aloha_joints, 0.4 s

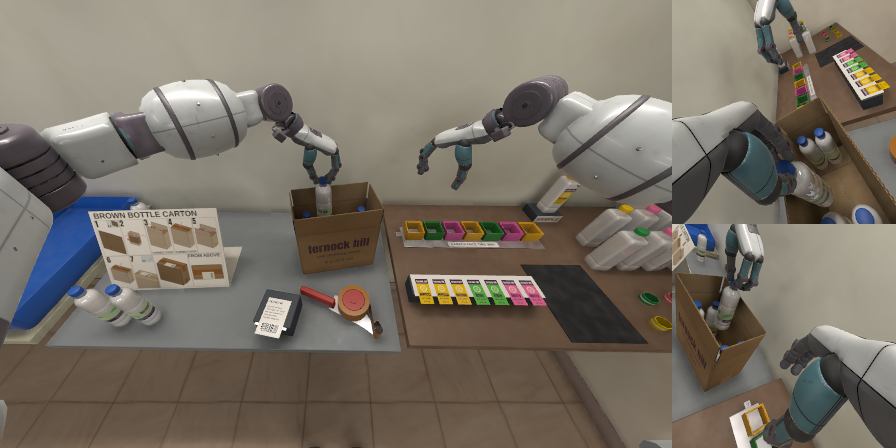R joints 79 63 -59 105 84 -66 -2, 692 -301 1162, 1 -1 -100, 77 63 0, 85, tips 21 5 153, 34 110 155, 9 111 155. L joints 99 38 -89 89 104 -56 -27, 738 42 1122, 0 0 -100, -29 96 0, 18, tips 22 -37 153, 34 -74 154, 9 -77 155. Torso joints 550. Base. Head 0 46. Camera 134 0 1531, 70 0 -72, 0 -100 0
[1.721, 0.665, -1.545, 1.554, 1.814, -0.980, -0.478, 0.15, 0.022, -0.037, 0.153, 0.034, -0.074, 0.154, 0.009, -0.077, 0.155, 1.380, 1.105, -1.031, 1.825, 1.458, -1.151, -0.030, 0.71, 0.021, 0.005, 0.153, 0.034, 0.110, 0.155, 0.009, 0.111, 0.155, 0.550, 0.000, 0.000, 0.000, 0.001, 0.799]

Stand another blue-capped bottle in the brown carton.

[1.635, 0.658, -1.573, 1.535, 1.769, -0.902, -0.515, 0.03, 0.025, -0.066, 0.143, 0.031, -0.061, 0.149, 0.008, -0.062, 0.148, 1.378, 1.106, -1.032, 1.825, 1.458, -1.150, -0.031, 0.72, 0.021, 0.005, 0.153, 0.034, 0.110, 0.155, 0.009, 0.111, 0.155, 0.551, 0.000, 0.000, 0.000, 0.004, 0.800]
